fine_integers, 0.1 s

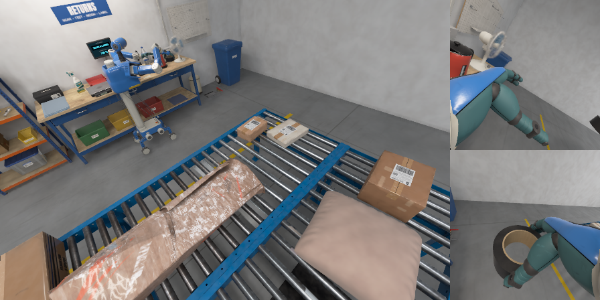R 576 -228 1231, 27 32 -91, 76 -65 0, 96, tips 15 -14 121, 21 112 120, 4 108 125. L 475 199 1209, 45 -87 -19, -89 -45 -4, 96, tips 15 22 117, 21 -114 119, 4 -115 120. Base. Camera -456 -2796 2012, 40 60 -69, 77 -63 -10
57556,-22818,123088,-26347,-12169,-5846,9600,1509,-1359,12114,2100,11195,11960,392,10803,12524,47543,19889,120946,17096,-10889,14420,9600,1521,2210,11746,2105,-11431,11913,401,-11531,12012,0,0,0

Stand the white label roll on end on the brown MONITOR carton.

57532,-22909,123144,-26358,-12169,-5845,9376,1393,-606,12238,2077,10374,12243,389,9762,12646,46747,22860,120663,17281,-11147,14521,9600,1513,2022,11841,2105,-11131,12013,399,-11335,12123,-20,-21,-1
